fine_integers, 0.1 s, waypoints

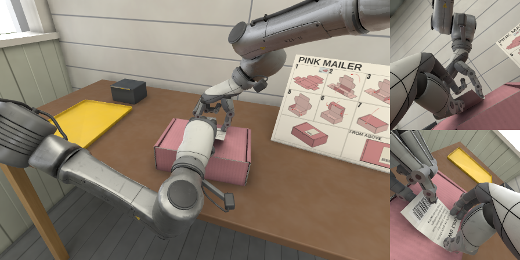R 643 -89 96, 1 0 -100, -16 99 0, 46, tips 14 20 134, 25 81 135, 7 81 135, -11 44 72. L 566 -105 118, 87 14 -47, -46 -8 -89, 9, tips 16 -33 134, 17 -69 136, 7 -47 80, -11 -43 71. Base. Camera 122 -234 411, 79 31 -52, 38 -92 3
64327,-8896,9582,-2485,31242,47,4551,1351,1974,13402,2531,8141,13538,665,8148,13494,-1116,4355,7164,56593,-10483,11787,-16558,14077,-8564,863,1568,-3290,13385,1687,-6883,13555,712,-4661,8001,-1060,-4298,7132,0,0,0

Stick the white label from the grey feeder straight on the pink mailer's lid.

64293,-8957,8833,-2320,31377,-78,4587,1346,2240,13398,2610,8123,13539,666,8548,13794,-1067,4340,7145,56386,-10517,11685,-16564,14086,-8557,867,1561,-3301,13377,1666,-6781,13553,707,-4673,7989,-1059,-4301,7099,2,-2,2
